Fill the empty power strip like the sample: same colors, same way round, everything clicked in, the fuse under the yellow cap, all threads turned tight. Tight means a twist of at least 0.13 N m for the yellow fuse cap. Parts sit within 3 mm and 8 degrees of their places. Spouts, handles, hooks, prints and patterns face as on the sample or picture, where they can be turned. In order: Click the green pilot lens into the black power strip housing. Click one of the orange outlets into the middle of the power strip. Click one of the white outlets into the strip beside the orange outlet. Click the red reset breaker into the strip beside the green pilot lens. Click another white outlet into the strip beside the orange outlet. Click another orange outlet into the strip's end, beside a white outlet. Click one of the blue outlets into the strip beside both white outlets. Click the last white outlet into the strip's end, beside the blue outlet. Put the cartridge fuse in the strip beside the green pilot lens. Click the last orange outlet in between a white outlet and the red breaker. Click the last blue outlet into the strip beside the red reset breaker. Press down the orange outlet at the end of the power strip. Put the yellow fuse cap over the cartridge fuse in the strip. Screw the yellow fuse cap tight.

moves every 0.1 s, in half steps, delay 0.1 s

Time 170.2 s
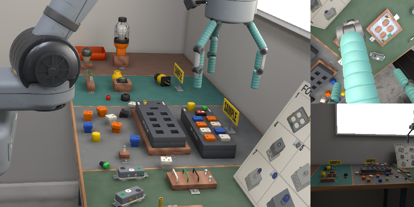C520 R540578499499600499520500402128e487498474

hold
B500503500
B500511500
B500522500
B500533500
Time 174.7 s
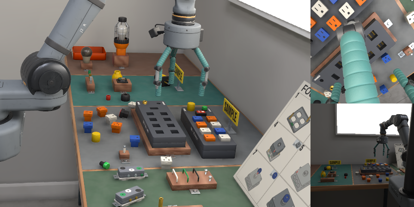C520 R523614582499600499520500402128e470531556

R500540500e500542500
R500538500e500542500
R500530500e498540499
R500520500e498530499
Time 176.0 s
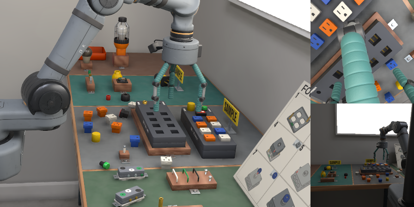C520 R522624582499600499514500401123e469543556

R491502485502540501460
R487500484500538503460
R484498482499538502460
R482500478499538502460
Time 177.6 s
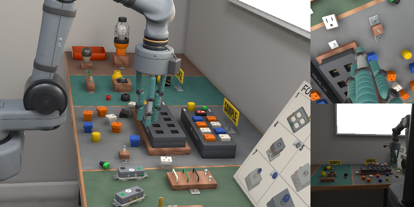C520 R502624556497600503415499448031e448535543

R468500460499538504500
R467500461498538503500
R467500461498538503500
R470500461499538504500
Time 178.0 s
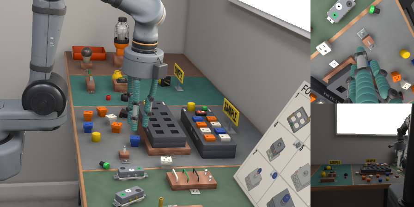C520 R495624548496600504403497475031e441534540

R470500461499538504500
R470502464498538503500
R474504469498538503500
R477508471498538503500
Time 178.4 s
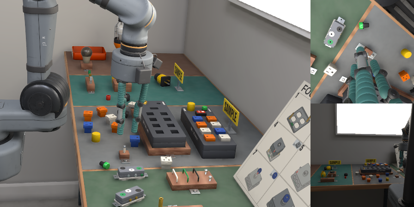C520 R488624539495600504400495504031e434534539

R480520474499538504500
R483530476499538504500
R485540480498538503500
R488546483498538503500
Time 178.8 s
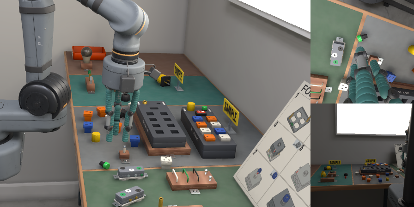C520 R483628534494600506406492533031e433534539

R491542488498538503500
R495536491498536503500
R497526495498526503500
R497516498499514502500
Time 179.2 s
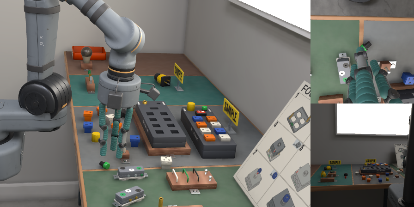C520 R481638531493600506419491558031e436534539

R498506499498506499500
hold
hold
hold
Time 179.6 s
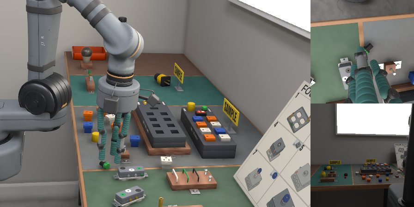C520 R481640530493600506424491564031e437534539

R500504503
R500508503
R500508503500500503500
R499508502
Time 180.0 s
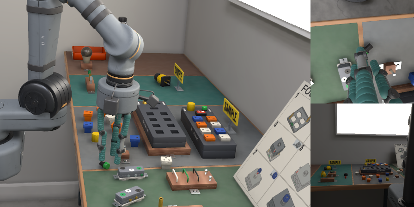C520 R481641531493600505423491564031e438534540

hold
R500502500
hold
hold
R497510498501502498500
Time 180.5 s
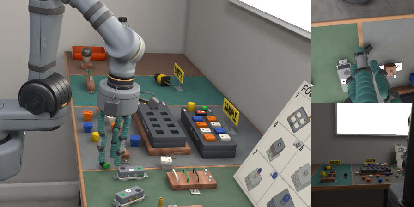C520 R481642531492600506423490564031e439534539

R495518496500504497500
R497520498
R499518502
R499516502
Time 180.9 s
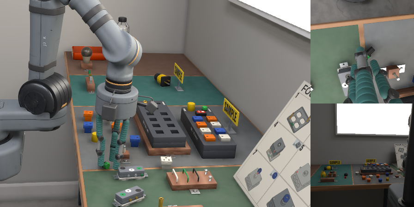C520 R480645530493600506425491565031e440534539

R500512500
R500508500502500501488
R500504500
hold
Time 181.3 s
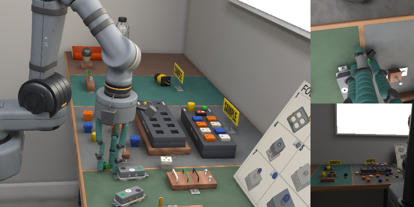C520 R480647531493600506425491565030e442534539

hold
hold
hold
hold
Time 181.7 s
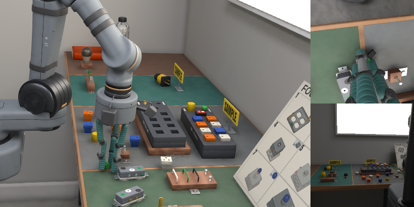C520 R480647531493600506425491565022e442534538

R500500500500500500507
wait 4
R502486501504494498500
R502470504510486497500
R503450510515478497500
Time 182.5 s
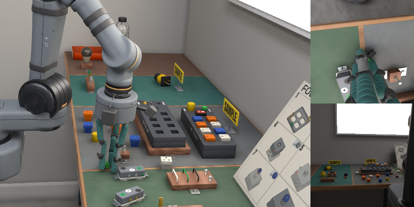C520 R480646531493600507423490564022e441534538

R504434514519470495500
R507428521521468493500
R507430526522468492500
R510448533522468492500
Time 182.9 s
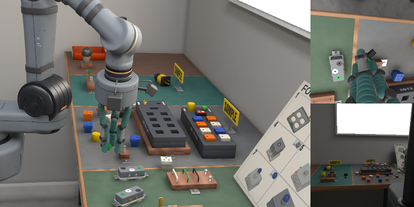C520 R481633533495598518412487546022e434534536

R513468538522468492500
R515488545523468490500
R517498549523468487500
R518500555522470485500
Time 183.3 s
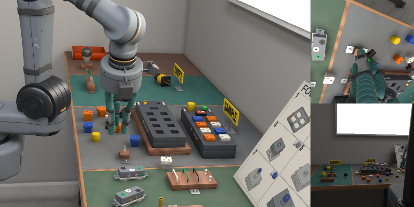C520 R484625542496594532403488521022e433534533

R519500560521472483500
R520500565519472482500
R522500569519472482500
R523502571520472480500
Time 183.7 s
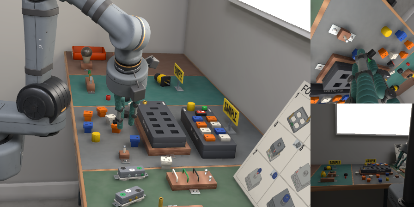C520 R488625554497589546400498498022e437534532

R524502573520472480500
R523500571520474478500
R524500570520476478500
R523500571520476478500
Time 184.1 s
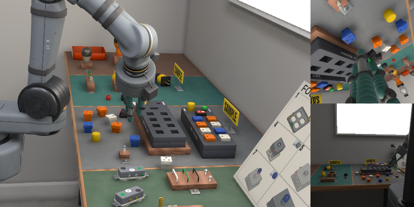C520 R493626570498581558404514477022e443534533

R526500571520476475500
R524500570520478475500
R523500571520478475500
R523502571519478472500
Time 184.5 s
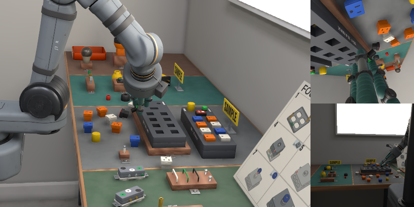C520 R498626585500572569413534464022e451535535

R523502571519480472500
R523500571519482472500
R524500570521482470500
R522502566519482469500
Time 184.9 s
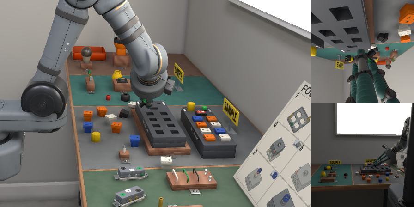C520 R503626601501561579429556458022e461538539

R520502562519484469500
R518500555519484469500
R517500549518486468500
R517502544518486468500
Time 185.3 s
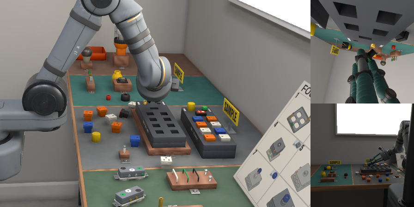C520 R507627614502549587450576459022e471542544

R513502538518488468500
R511504531519488466500
R507506526519490466500
R507506521518490468500
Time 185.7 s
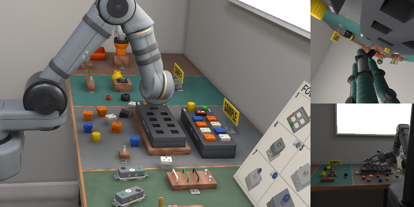C520 R510627623504536593474590466022e480548549

R503508515516492470500
R504506508511494476500
R502504504507496485500
hold
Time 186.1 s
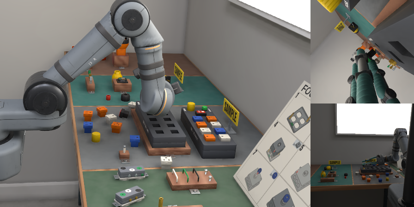C520 R511629626505524597496597476022e488555551

R497502500501500498500
R500500500
R500500500
hold
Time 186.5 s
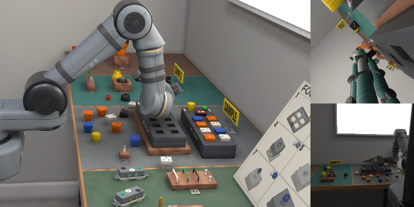C520 R511629627505522597499598478022e489556551

R500502500
R501506498499500502500
R502510497
R502510497499502502500
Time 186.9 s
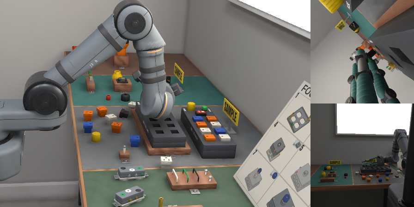C520 R511630627504523597498597477022e489557551

R501510498
R499510502
R500510500
R498510499
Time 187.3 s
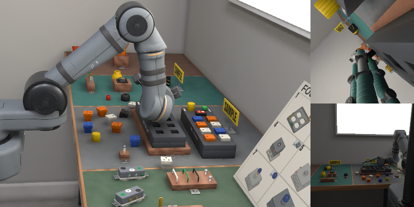C520 R511632626505523597497597477022e490558551

R500510497
hold
hold
R501500498500500500510
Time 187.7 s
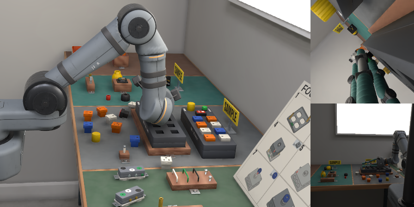C520 R511633626505523597497597477022e491559551

R501500498500500500506
hold
hold
hold
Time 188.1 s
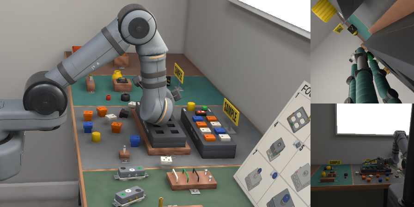C520 R512633626505523597497597477028e491559551

hold
R499494502493500502500
R499486502486500504500
R497480500477500507500
R497480500470502509480
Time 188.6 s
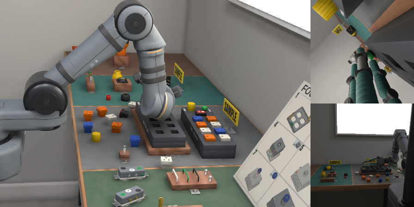C520 R511632626505528596496596472028e488556551

R499484502464504510500
R499492502461506510500
R500496500461506510500
R500496500463506512500
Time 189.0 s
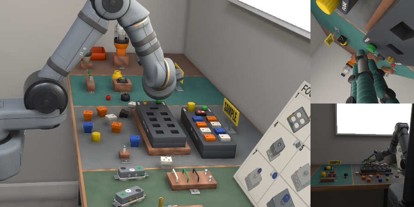C520 R511629626504552586489585449015e472544553

R500496500463508512500
R499498502464508510500
R500498503463508509500
R500498503463510509500
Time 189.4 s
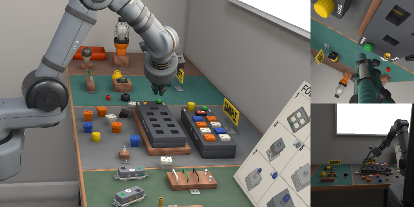C520 R511628626503573568480567428005e463541557

R499500502463510509500
R498500499461510507500
R500502500461510507500
R500504500462510506500
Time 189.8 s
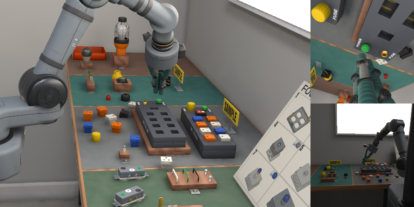C520 R511627627502589545472543414005e461541566

R500508500461510505500
R499512502462510503500
R499516504463510504500
R500516503468508502500
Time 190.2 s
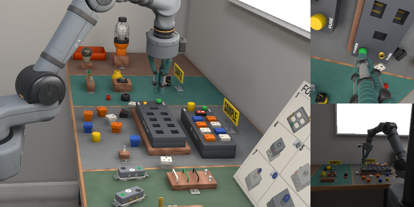C520 R511628627501598518465517408005e464547579

R500514500476506501500
R497510500487504500500
R500510500
R500512500
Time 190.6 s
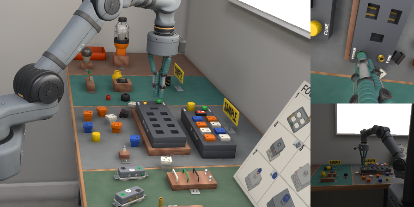C520 R511631627500600500460500408005e467553589

R500512500
R500508500
R500504500
R500504500
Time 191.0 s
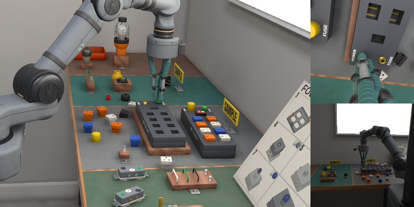C520 R511633627500600500460500408005e467554589

hold
hold
R500514500
R500524500
R500534500499500502500
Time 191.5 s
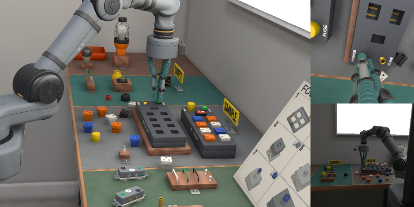C520 R511633627500600500460500408005e467553589

R500540500
R500542500
hold
R500524500
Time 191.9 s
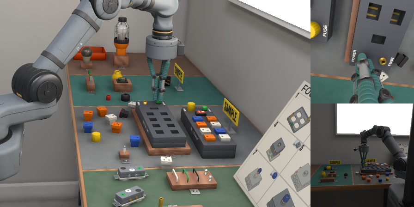C520 R511634627502600501460501408005e466553589

R500508500
R500504500
hold
hold
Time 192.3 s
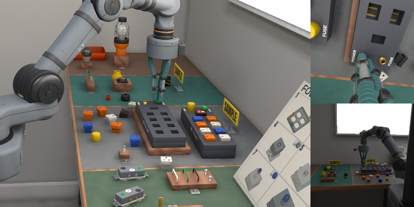C520 R511634627500600499460499408005e467554589

R491494498500502500540
R480484497499504502540
R460472496500508500540
R441470494500512500540
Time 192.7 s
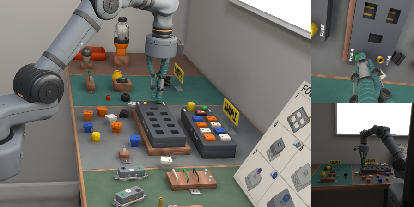C520 R510632627500600499458499409010e465552588

R422478492500516500500
R411492491499520502500
R406504490499522502500
R405514491499522502500
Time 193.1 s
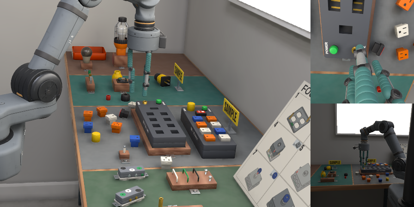C520 R494628626500600500448500415043e452543584

R408526491499520502500
R413536490499518502500
R428540491499516502500
R444540494499512502500
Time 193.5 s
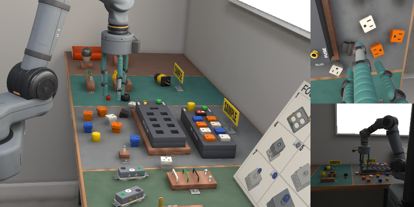C520 R474633624500600500436500424050e439538580

R464530497499508502500
R481516498
R493506499
hold
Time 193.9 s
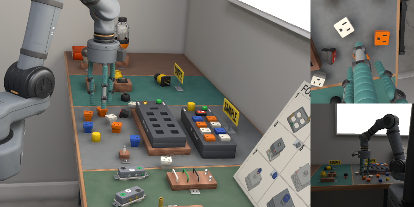C520 R465639623500600499431499428050e434537581

R500502500
hold
hold
R503508502
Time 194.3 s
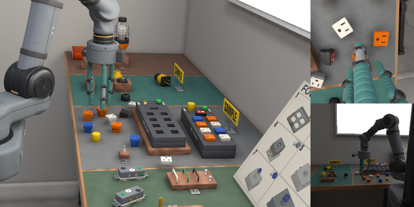C520 R465639623500600499431499428050e434537581

R505516504502500501500
R503518502
R502514501
R500510500
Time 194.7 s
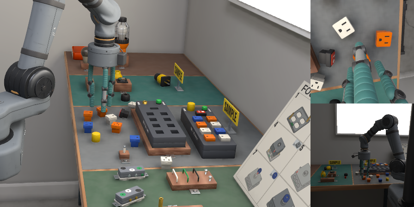C520 R465642623499600500431499428050e436538582

R500508500
hold
R500502500
R500500500501498498471
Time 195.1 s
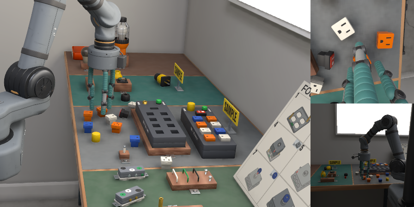C520 R465644623499600500431499428050e436538583

hold
R500500500500500500500
hold
R500500500
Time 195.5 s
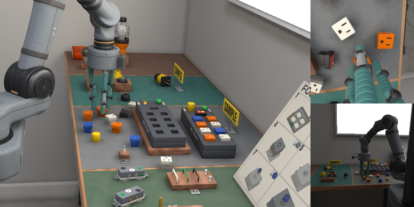C520 R465644623499600500431500427034e436538583

hold
hold
hold
hold
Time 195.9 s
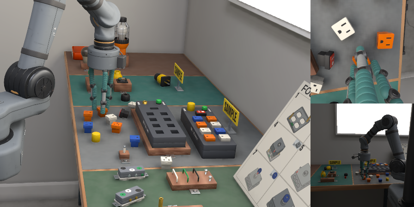C520 R465644623499600500431499428033e436538583

hold
R505488497500502500500
R513472490500504500500
R527454478500506500500
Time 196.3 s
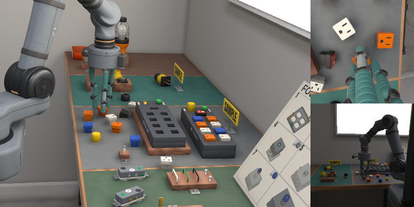C520 R466642623500600500430500428032e436538582

R539440470500508500500
R553442458500512500500
R564454451499516502500
R570474446499518502500
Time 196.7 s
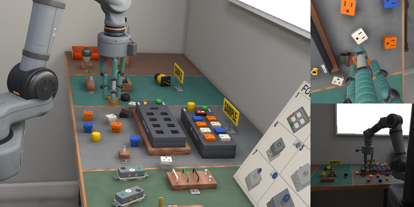C520 R476630615500600500425500434032e437536575

R573492446500516500500
R575500444500516500500
R572502444500518500500
R569502448498516499500
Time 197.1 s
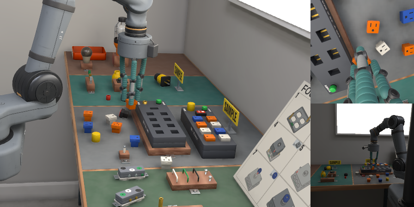C520 R491628603498600501417499444032e445537570

R563504453498514499500
R551506461500512500500
R539506470501510498500
R524504483500506497500
